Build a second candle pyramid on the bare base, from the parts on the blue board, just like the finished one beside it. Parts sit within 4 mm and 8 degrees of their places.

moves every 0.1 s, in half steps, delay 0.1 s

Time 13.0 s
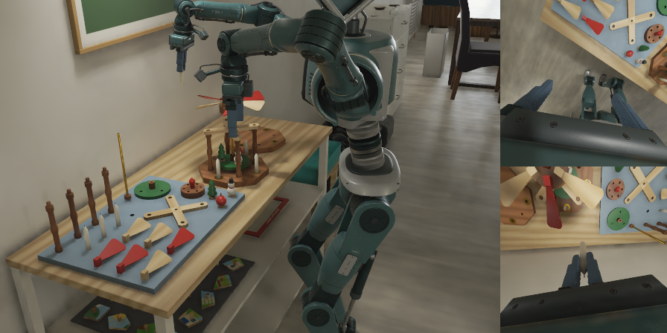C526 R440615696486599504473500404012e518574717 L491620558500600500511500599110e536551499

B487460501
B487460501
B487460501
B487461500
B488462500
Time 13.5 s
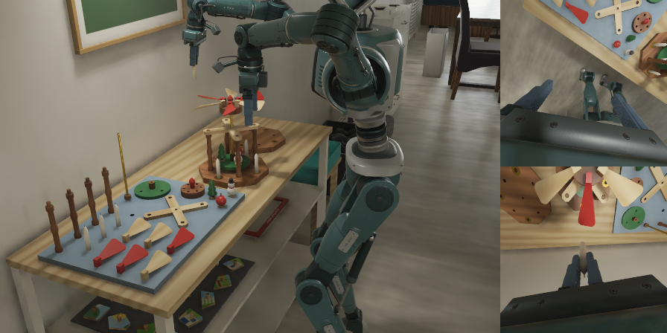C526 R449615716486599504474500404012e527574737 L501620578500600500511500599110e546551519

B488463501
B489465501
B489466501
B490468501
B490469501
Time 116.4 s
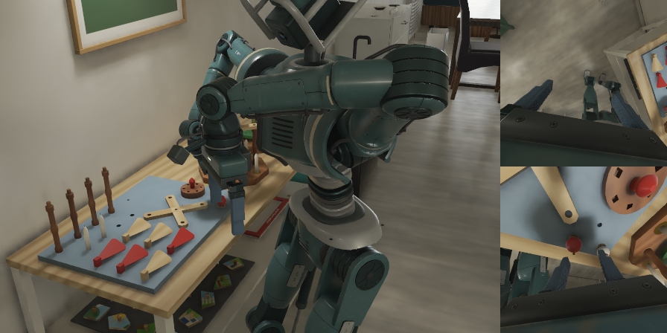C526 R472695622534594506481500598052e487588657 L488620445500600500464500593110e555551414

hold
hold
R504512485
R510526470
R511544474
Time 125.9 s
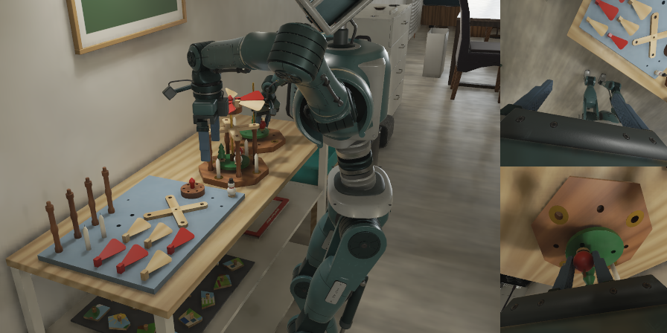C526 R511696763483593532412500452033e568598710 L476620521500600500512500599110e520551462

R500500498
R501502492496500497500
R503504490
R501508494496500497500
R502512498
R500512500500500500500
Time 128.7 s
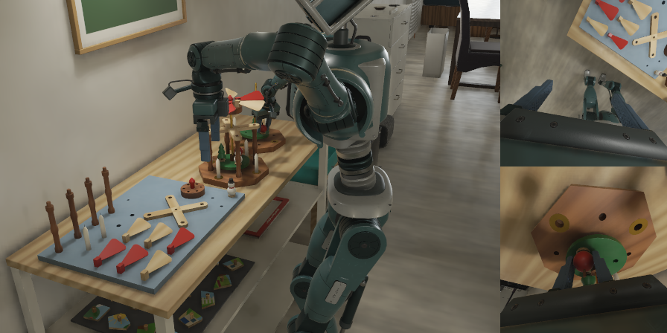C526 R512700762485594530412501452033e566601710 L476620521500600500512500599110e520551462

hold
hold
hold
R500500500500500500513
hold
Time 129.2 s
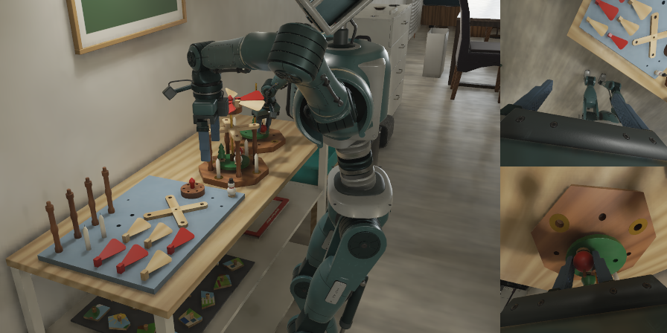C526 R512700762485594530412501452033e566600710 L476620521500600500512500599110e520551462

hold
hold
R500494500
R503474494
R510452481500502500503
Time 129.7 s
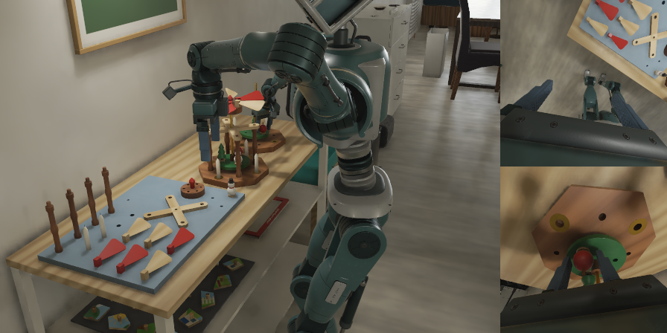C526 R512699761485594530412501452046e566600710 L476620521500600500512500599110e520551462

R523438463500504500500
R542440448500508500500
R562462432500516500500
R574484420500522500500
R580498415498522500500
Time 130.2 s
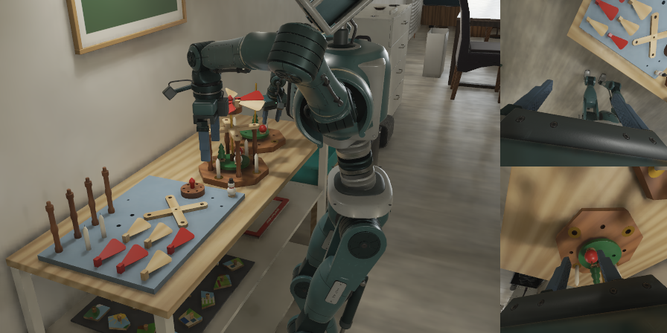C526 R522686749487594532408501460049e577585708 L476620521500600500512500599110e520551462

R582500415498522500500e541454477
R584500415500524500500e545462474
R582498417500526500500e541468475
R580498417500524500500e541474473
R576498420500522500500e543480472
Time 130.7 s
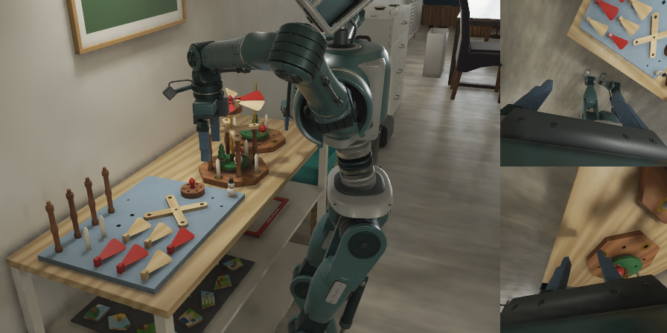C526 R544686727494594534402501480049e588573702 L476620521500600500512500599110e520551462

R564498431498520500500e537486475
R548498451498514500500
R525500475500508500500
R509502491
hold
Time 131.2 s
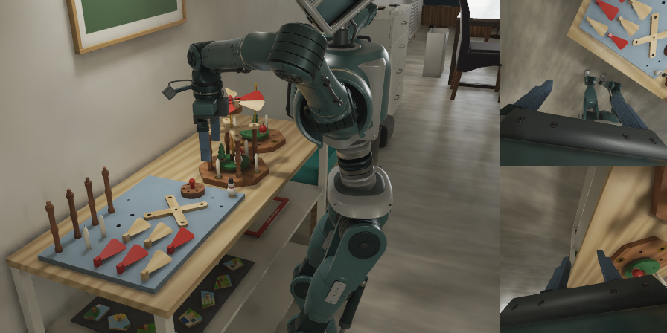C526 R557685713498594534400500493049e597569696 L476620521500600500512500599110e520551462

hold
hold
B501502500
B502506500
B504511501
B506516501
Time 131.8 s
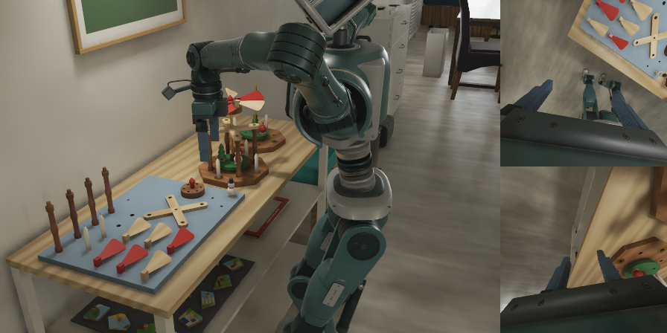C526 R556686712498594534400500493049e596570695 L475620520500600500512501599110e520551461

B507520501
B508524501
B509527501
B511530501
B512532501
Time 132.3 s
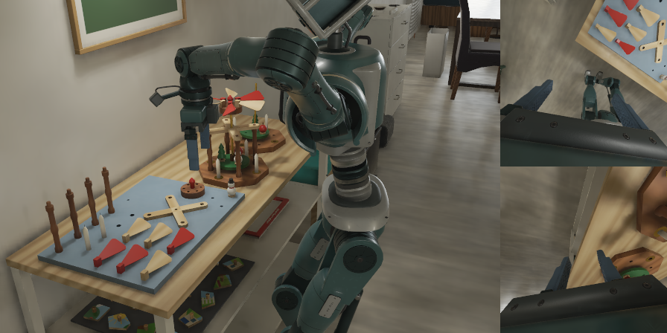C526 R550686701498594534400500493049e591570685 L470620508500600500511500599110e515551451

B512534502
B513536502
B513538502
B514539501
B514539501
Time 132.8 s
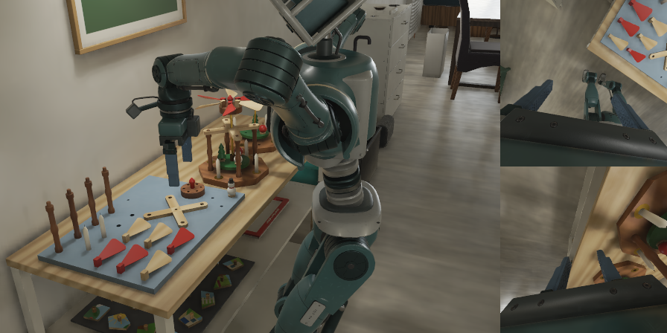C526 R540686683498594534400500492049e581570668 L461620489500600500511500599110e507551433

B514539501
B513538502
B513537502
B512535502
B512533501
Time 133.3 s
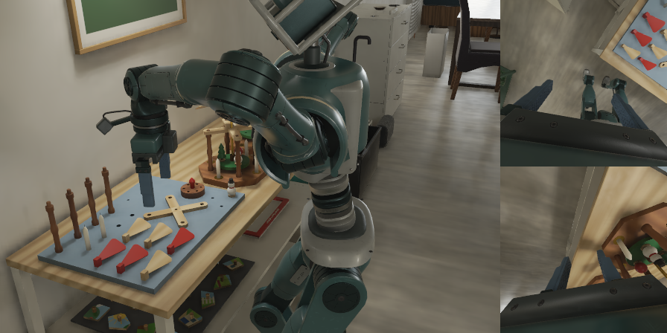C526 R530685663497594534400500491049e571570649 L452620469500600500510500599110e498551413

B511530501
B510527501
B508524501
B507521501
B506516501
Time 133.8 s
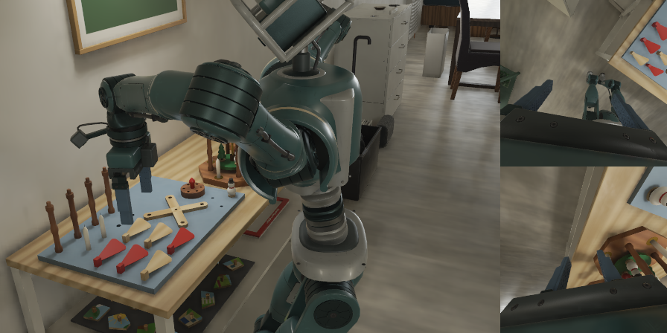C526 R523685649497594534400500491049e563570634 L445620455500600500510500600110e491551398

B504512501
B503508500
hold
hold
hold
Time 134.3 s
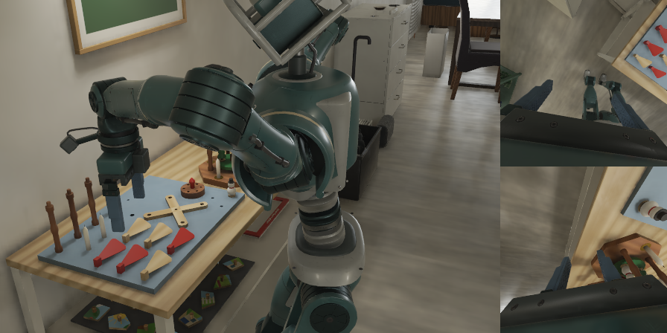C526 R520685645497594534400500491049e560570628 L443620450500600500510500600110e489551393

hold
hold
hold
hold
hold
R477498497500508500500
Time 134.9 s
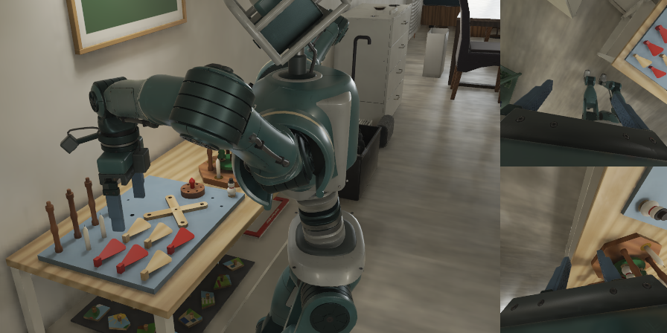C526 R520685645497594534400500491049e561570628 L443620450500600500510500600110e489551393

R453496492500516500500
R424494486500524500500
R407492484500528500500
R399492481500532500500
R399494481500534500500
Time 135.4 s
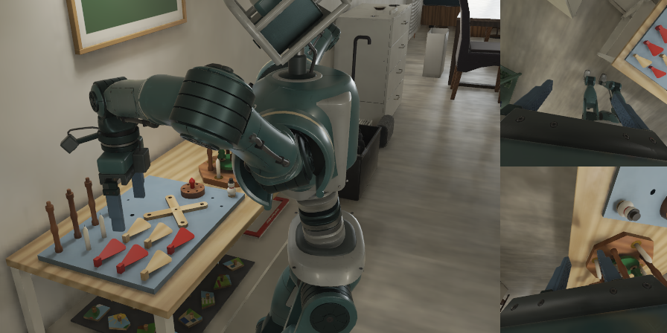C526 R506684642503594534400500507049e554577634 L443620450500600500510500600110e489551393

R399500481500534500500
R407510484502530500500
R440530490502520500500
R473544495
R496532499
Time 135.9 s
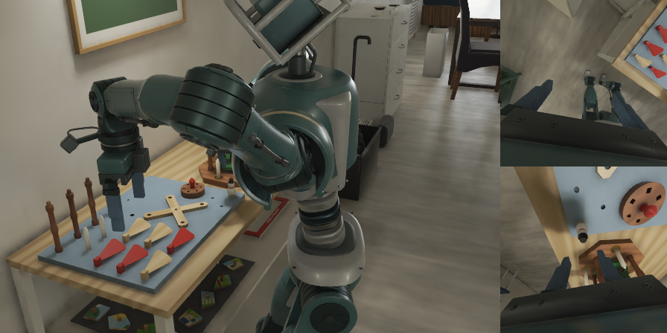C526 R482686637512594532406501533049e535594641 L443620450500600500510500600110e489551393

R500512500500498502500
hold
hold
hold
R500524498
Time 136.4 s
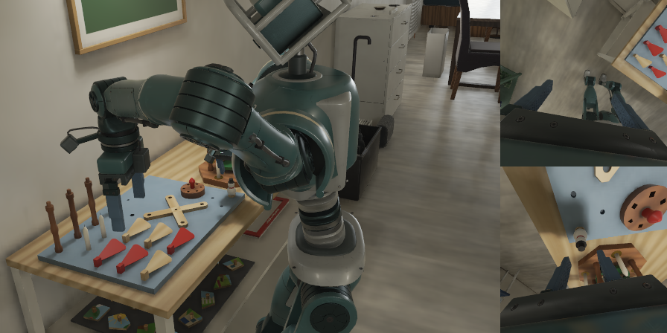C526 R482690637511594533406500533049e533596642 L443620450500600500510500600110e489551393

R499548496
R499564494
R499568496
R500560498
R500546500
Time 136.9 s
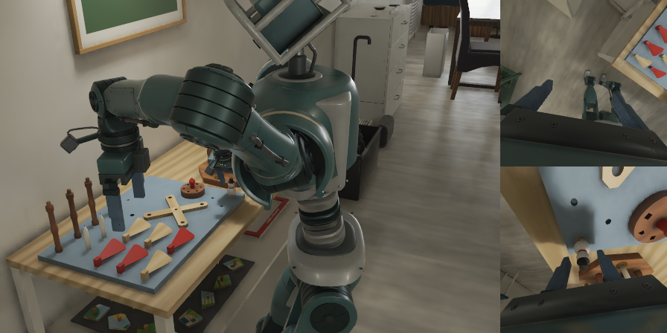C526 R482702637512594533406500533049e528602642 L443620450500600500510500600110e489551393

R500526500
R500510500500500500460
R500500500500500500460
R500498500500500500460
R500498500500500500460
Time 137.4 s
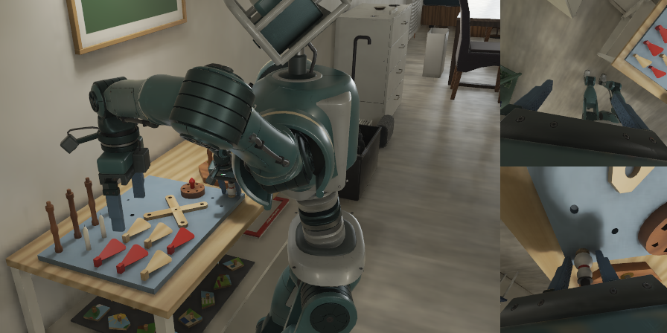C526 R482709637512594533406500533039e525606641 L443620450500600500510500600110e489551393

hold
hold
R500496500
R500474500
R500444500
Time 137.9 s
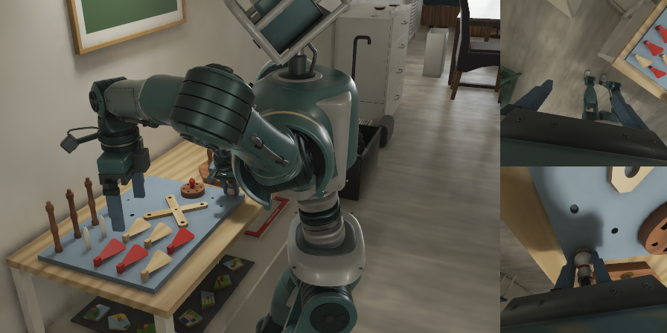C526 R482708637512594533406500533029e525606641 L443620450500600500510500600110e489551393

R504410501500502500500
R508388503500504500500
R515378504500508500500
R523376505500510500500e573448487
R537378509498514500500
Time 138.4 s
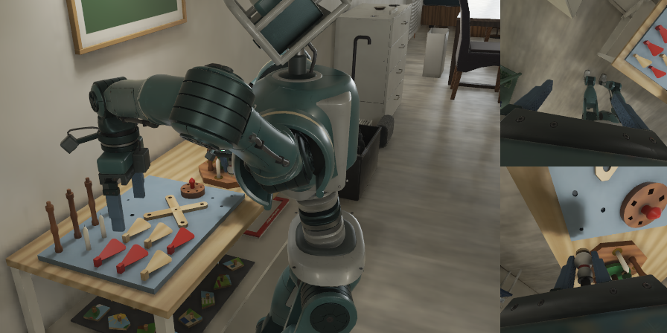C526 R483685637512594532407499536029e536593641 L443620450500600500510500600110e489551393

R550386512498520500500
R571400517500528500500
R587412521500536500500
R599426532498544500500e597456437
R602438541498548502500e588466432
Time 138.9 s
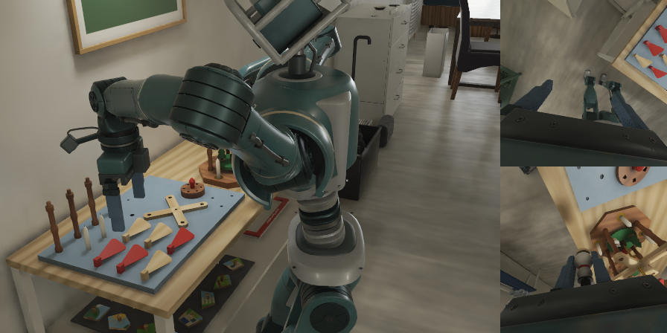C526 R499657641517594528416499555029e560579632 L443620450500600500510500600110e489551393

R594442558498550502500e571476440
R582442572500550502500e545484458
R568444586500550502500e518490480
R557446596500550502500e498494498
R545446603500548502500e484498514
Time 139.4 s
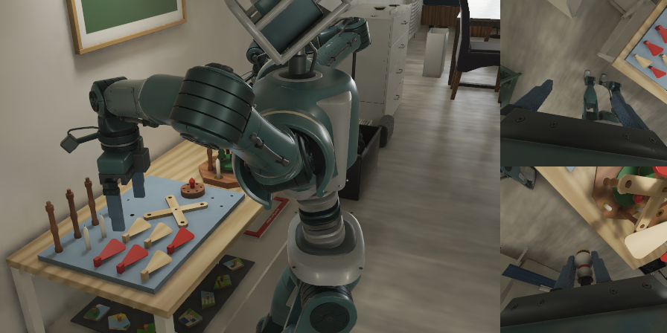C526 R522641657525595517449498586029e576574619 L443620450500600500510500600110e489551393

R535448602502546502500e471500526
R528456589502540502500e465500529
R519468570502530500500e469502524
R509482539502516500500
hold
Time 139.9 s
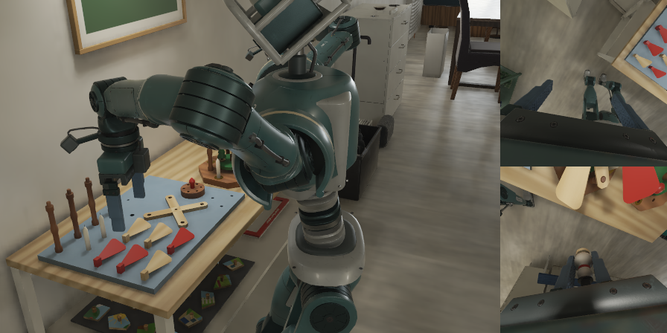C526 R531628681527596506485498599029e569574625 L443620450500600500510500600110e489551393

hold
hold
hold
B499498501
B497495503
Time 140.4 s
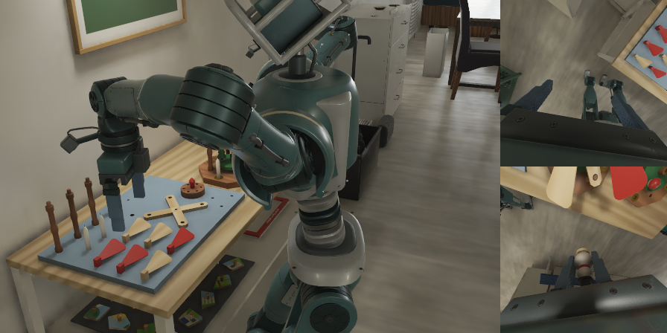C526 R531628683528596506487497599029e568574625 L443620450500600500510500600110e489551393

B495491506
B492488509
B490484512
B488481514
B487478516
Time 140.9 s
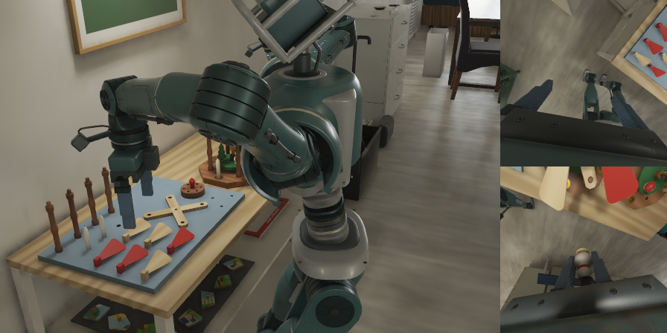C526 R530628687528596507485497599029e568574631 L448620453500600500507500600110e495551396

B485475518
B484472520
B482469521
B480467523
B479465525
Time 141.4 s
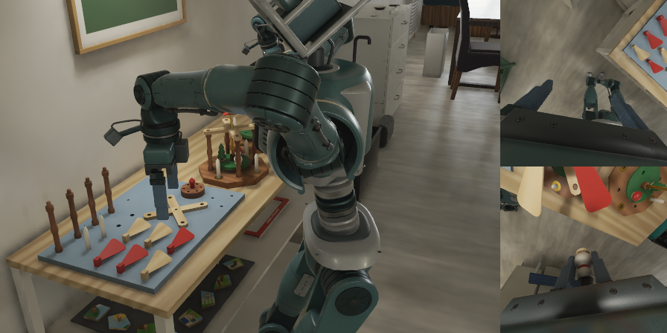C526 R527628700527596509478497598029e569574646 L461620460500600500500500600110e512551407

B479464526
B478462527
B477461528
B476460528
B476459528
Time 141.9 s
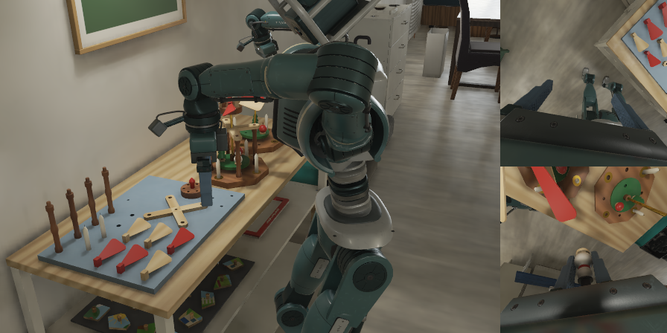C526 R521628717526596512469497595029e568574668 L479620472500600500491500600110e535551424

B476459529
B477459529
B477460529
B477461528
B477462527
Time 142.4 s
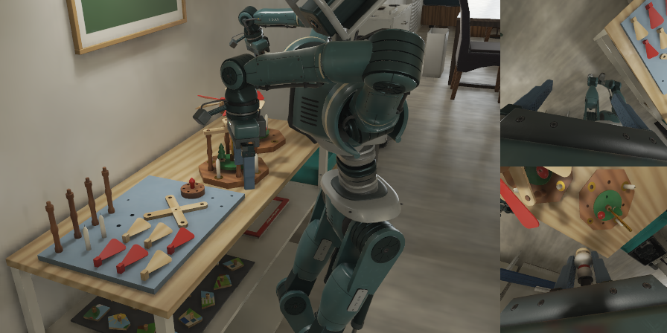C526 R513628735525596514459497591029e565574691 L497620487500600500480500598110e558551445

B478463526
B480465525
B481467523
B482470521
B483472520
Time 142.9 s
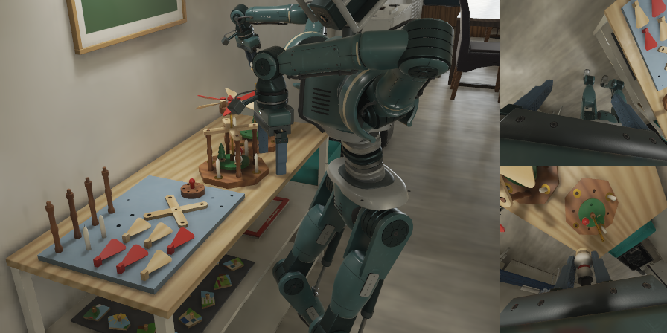C526 R505628751523596517450497587029e560574712 L512620502500600500471500596110e576551466

B485475518
B487478516
B489482513
B491485511
B492488508
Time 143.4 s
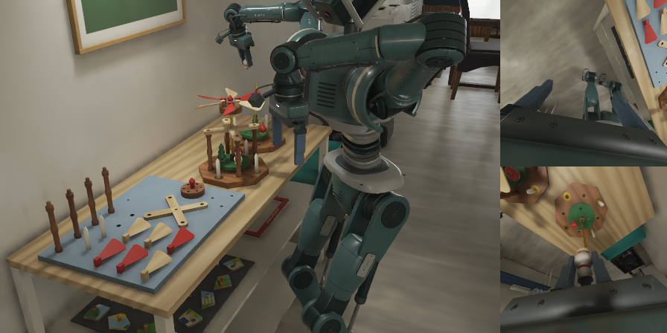C526 R498628760522596518445497583029e556574725 L521620513500600499465500594110e587551481

B494491506
B497495504
hold
hold
hold
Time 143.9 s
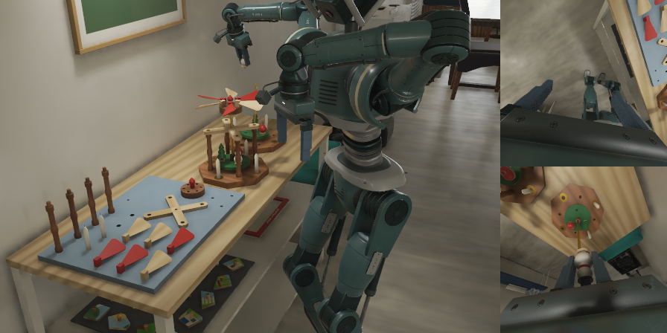C526 R496628763522596518443497582029e555574729 L524620517500600499463500593110e591551486

hold
hold
hold
R491528511
R483562524
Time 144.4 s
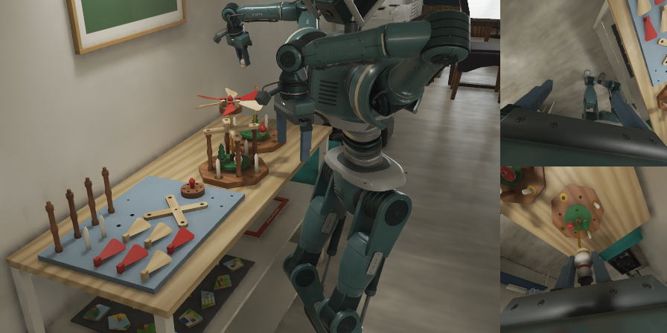C526 R496628763522596518443497582029e555574729 L524620516500600500463500593110e591551486

R474594534
R471610540
R475620538e449542511
R480620531e451544508
R486604520
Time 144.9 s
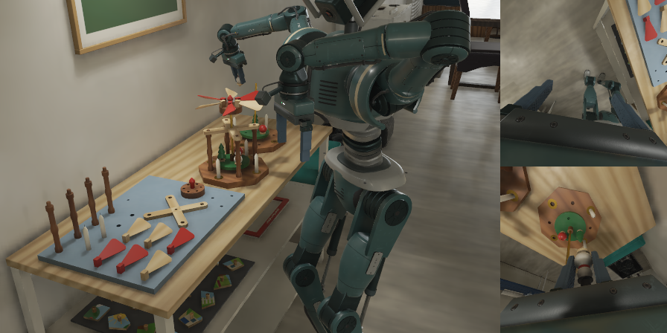C526 R490652771522596518444498583029e544581732 L524620516500600500463500593110e591551486

R491582511
R497546504
hold
R502500500
hold
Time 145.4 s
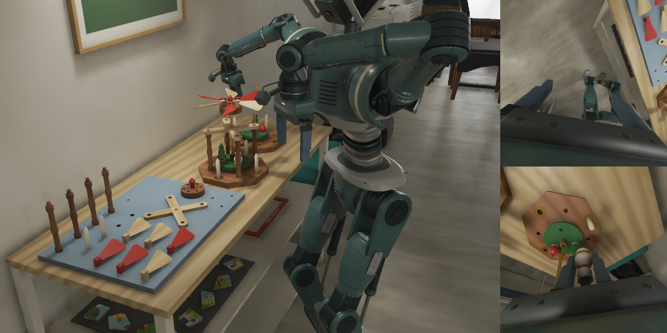C526 R487669774522596519443497582029e536587732 L524620516500600500463500593110e591551486

hold
hold
R487510479
R472520457
R457532433
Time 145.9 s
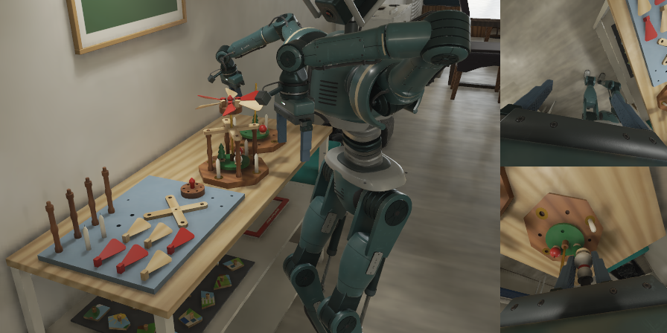C526 R486671772522596518443497582029e536587732 L524620517500600500463500593110e591551486

R458540425
R501550447
R553554487e523498503
R581558516
R580562524
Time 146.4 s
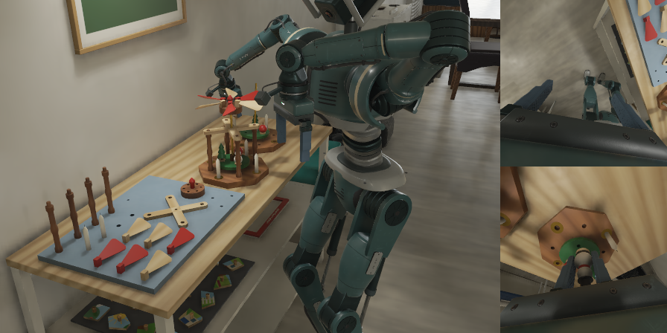C526 R487683761522596519443497582029e533588732 L524620516500600500463500593110e591551486

R553562517
R521554507
R504534501
hold
hold
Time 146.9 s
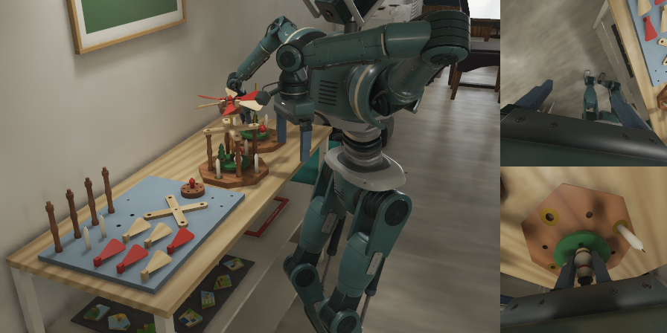C526 R497696764522596518443497582029e533589732 L524620517500600500463500593110e591551486

hold
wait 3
R498502498
R494504497
R491506495
R491506493
